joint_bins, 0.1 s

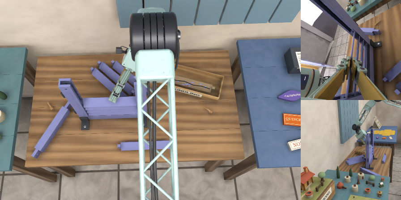R joints 11 65 83 31 79 84, 740 39 210, -51 60 -61, 70 -13 -70, 5. Torso joints 209. Camera 215 -14 1428, 36 -8 -93, -22 -98 0

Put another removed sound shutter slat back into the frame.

128 128 128 128 128 128 29 128
